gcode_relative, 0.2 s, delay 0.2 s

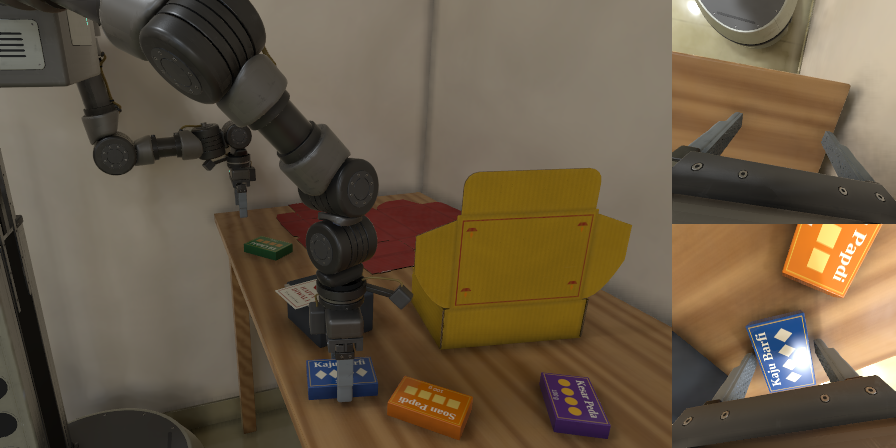R 490 -492 19, 0 0 -100, -19 -98 0, 80. L 433 302 38, 0 0 -100, 0 100 0, 110. Base. Camera 307 -1082 475, 27 90 -34, 96 -28 0

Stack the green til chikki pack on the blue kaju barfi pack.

T1 G91 G1 X-0.2 Y-0.2 Z26.3
